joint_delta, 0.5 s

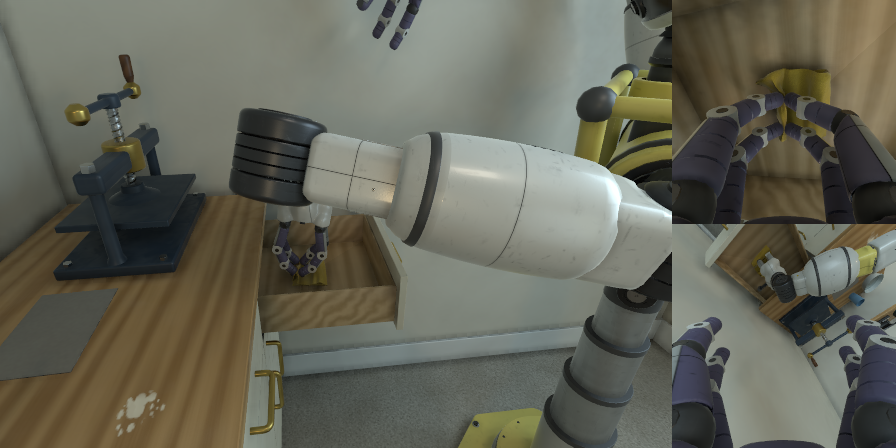R joints 159 10 -123 81 -27 60 136, 654 87 1360, 39 42 -82, -20 91 37, 202, tips 29 -117 235, 29 116 235, -29 116 235, -29 -116 235. L joints 104 32 -114 94 -88 73 -82, 772 265 718, 11 9 -99, -79 -60 -14, 0, tips 29 12 234, 29 -13 234, -29 -13 234, -29 14 234. Torso joints 482. Camera 82 948 1350, 56 -69 -46, -78 -62 -1

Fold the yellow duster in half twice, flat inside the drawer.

Rt500500500i500500500m500500500r500500500 L493504502492505497483500t500499500i500503499m500503499r500497499
